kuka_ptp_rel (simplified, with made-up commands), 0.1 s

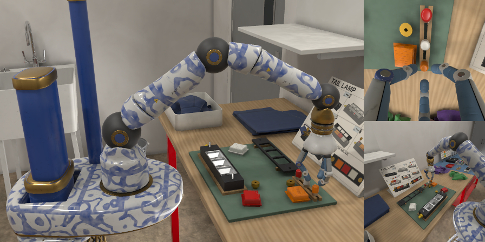R joints -2 45 -7 73 6 62 9, 626 -20 82, 0 0 -100, 97 -25 0, 30, tips 0 -23 146, 20 12 147, -19 11 147. Torso joints 541. Base. Camera 243 -1056 676, -1 93 -36, 100 0 -3

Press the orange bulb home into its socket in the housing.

PTP_REL {A1 -0.01, A2 0.06, A3 0.02, A4 -0.06, A5 -0.02, A6 -0.01, A7 -0.05}
GRIP(29.9)
